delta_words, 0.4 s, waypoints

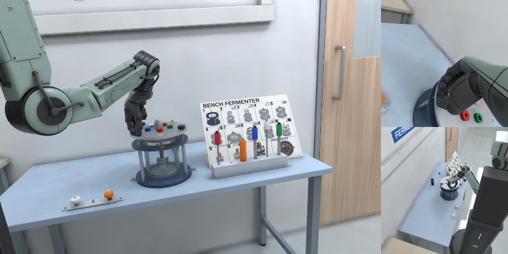R -219 219 884, -1 100 0, -51 0 86, 19, tips 19 35 148, 31 73 150, 7 74 149, -14 50 69. Base. Camera 439, -2 24 97, 100 8 0

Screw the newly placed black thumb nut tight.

R down 1 cw 30 close 15t503532489i497483494m500485493r500501498 B500500500
